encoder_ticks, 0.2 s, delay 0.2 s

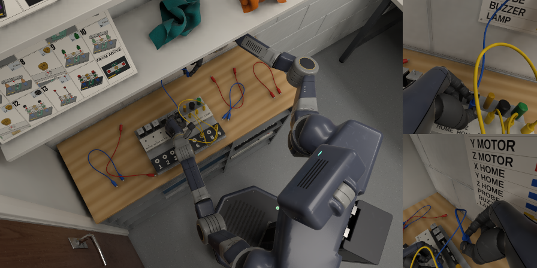R joints 66 75 -82 55 125 -62 -12, 588 -365 259, -2 72 -69, 100 3 0, 2, tips 15 35 124, 16 58 125, 7 45 63, -10 43 56, -22 42 51. L joints -26 36 -22 49 19 -24 52, 558 -232 82, -1 -73 -68, -100 4 -4, 1, tips 16 -36 124, 16 -59 126, 6 -45 63, -10 -43 56, -22 -42 51. Torso joints 639. Base. Camera 244 213 1444, 14 -29 -95, -89 -45 1
2803,2900,1118,2678,3476,1345,1908,2,15,35,124,16,58,125,7,45,63,-10,43,56,-22,42,51,1748,2458,1797,2603,2261,1771,2644,1,16,-36,124,16,-59,126,6,-45,63,-10,-43,56,-22,-42,51,639,0,0,2048

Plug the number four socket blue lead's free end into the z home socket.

2802,2899,1118,2677,3475,1346,1908,0,17,52,118,18,42,119,7,45,63,-10,43,56,-21,41,51,1749,2450,1792,2604,2258,1795,2633,0,18,-53,118,18,-42,119,6,-45,63,-11,-42,56,-21,-42,51,639,0,0,2048
